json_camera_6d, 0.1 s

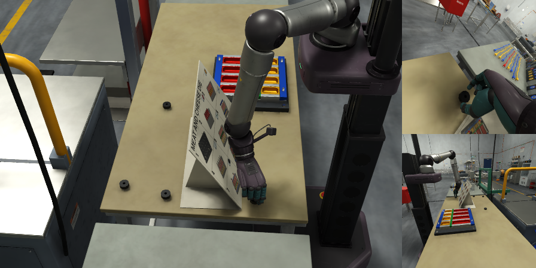R 169 190 1483, 4 71 70, 35 65 -68, 23, tips 15 20 124, 16 73 125, 6 43 75, -10 40 66, -21 39 60. Base. Camera 2058, -3 -72 -70
{"arm": {"position": [0.169, 0.190, 1.483], "rotation": [0.936, -0.269, 0.227, 0.350, 0.647, -0.678], "gripper": 0.023, "thumb": [0.015, 0.020, 0.124], "index": [0.016, 0.073, 0.125], "middle": [0.006, 0.043, 0.075], "ring": [-0.010, 0.040, 0.066], "little": [-0.021, 0.039, 0.060]}, "base": [0.000, 0.000, 0.000]}

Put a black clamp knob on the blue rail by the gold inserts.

{"arm": {"position": [0.169, 0.200, 1.492], "rotation": [0.936, -0.268, 0.228, 0.350, 0.647, -0.677], "gripper": 0.023, "thumb": [0.015, 0.020, 0.124], "index": [0.015, 0.073, 0.125], "middle": [0.006, 0.044, 0.074], "ring": [-0.010, 0.040, 0.066], "little": [-0.021, 0.039, 0.060]}, "base": [0.000, 0.000, 0.000]}
